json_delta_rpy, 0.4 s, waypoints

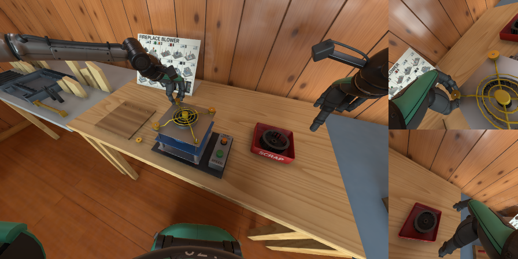R 438 -322 228, 0 0 -100, 82 -57 0, 96, tips 15 -12 123, 23 106 124, 6 106 126, -10 40 66, -22 39 60. L 575 111 164, 1 0 -100, -84 54 -1, 17, tips 15 -30 124, 24 -63 125, 6 -62 125, -10 -41 57, -21 -41 52. Base. Head 4 41. Camera 144 7 480, 65 5 -75, 7 -100 -1

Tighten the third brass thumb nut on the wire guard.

{"right": {"position": {"x": -0.5, "y": -0.6, "z": 0.2}, "thumb": {"thumb_x": 0.0, "thumb_y": -0.1, "thumb_z": 0.2}, "index": {"index_x": -0.1, "index_y": 0.0, "index_z": 0.0}, "middle": {"middle_x": -0.1, "middle_y": 0.5, "middle_z": 0.0}, "ring": {"ring_x": 0.0, "ring_y": -0.1, "ring_z": 0.0}, "little": {"little_x": 0.2, "little_y": 0.0, "little_z": 0.0}}, "left": {"position": {"x": -0.6, "y": -1.3, "z": 0.7}, "rotation": {"roll": 0.1, "pitch": 0.0, "yaw": -39.2}, "grip": 0.02, "thumb": {"thumb_x": 2.8, "thumb_y": -18.3, "thumb_z": -5.5}, "index": {"index_x": -2.0, "index_y": 10.4, "index_z": -3.6}, "middle": {"middle_x": 0.1, "middle_y": 8.0, "middle_z": -3.7}, "ring": {"ring_x": -0.1, "ring_y": -1.0, "ring_z": -0.6}, "little": {"little_x": 0.3, "little_y": -0.4, "little_z": -0.4}}, "base": {"forward": -0.2, "left": 0.0, "turn_left": 0.0}}
